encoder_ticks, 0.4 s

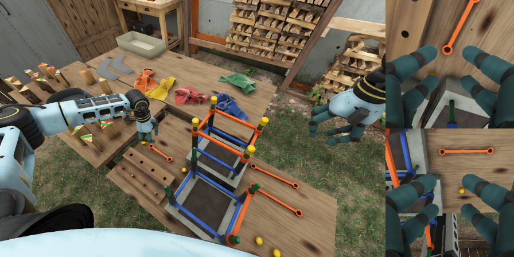R joints 96 67 -81 111 -82 103 -23, 433 -290 466, 0 0 -100, -38 -93 0, 25, tips 19 -21 131, 19 20 131, -19 20 131, -19 -21 131. L joints 69 58 -91 95 -103 73 41, 471 289 220, -1 0 -100, 100 3 -1, 25, tips 19 20 131, 19 -20 131, -19 -20 131, -19 20 131. Torso joints 817. Base. Camera 127 15 799, 59 12 -80, 20 -98 0
3145,2813,1130,3312,1111,3222,1788,25,19,-21,131,19,20,131,-19,20,131,-19,-21,131,2838,2706,1017,3134,879,2884,2518,25,19,20,131,19,-20,131,-19,-20,131,-19,20,131,817,0,0,2048

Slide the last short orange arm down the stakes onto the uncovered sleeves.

3145,2813,1130,3312,1111,3223,1788,25,19,-21,131,19,20,131,-19,20,131,-19,-21,131,2729,2555,976,2879,852,2728,2244,24,19,20,131,19,-21,132,-19,-21,131,-19,21,131,817,0,0,2048
